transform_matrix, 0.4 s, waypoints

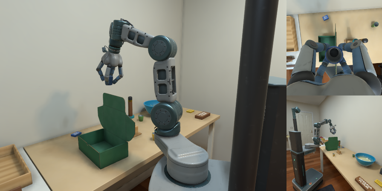R 506 -304 406, 32 -22 -92, -93 -23 -27, 41, tips 0 -30 157, 30 0 157, 0 30 157, -30 0 157. Base. Camera 86 551 504, 25 -95 -20, -97 -25 0
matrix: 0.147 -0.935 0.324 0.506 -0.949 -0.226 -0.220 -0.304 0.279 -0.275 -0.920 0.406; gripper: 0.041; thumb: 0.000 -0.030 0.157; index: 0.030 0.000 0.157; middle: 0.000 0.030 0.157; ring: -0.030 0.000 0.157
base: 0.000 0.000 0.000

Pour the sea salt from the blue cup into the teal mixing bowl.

matrix: 0.142 -0.935 0.325 0.507 -0.948 -0.223 -0.227 -0.303 0.285 -0.276 -0.918 0.406; gripper: 0.026; thumb: 0.000 -0.025 0.154; index: 0.021 0.000 0.153; middle: -0.002 0.019 0.153; ring: -0.018 0.000 0.152
base: -0.076 0.009 -0.252
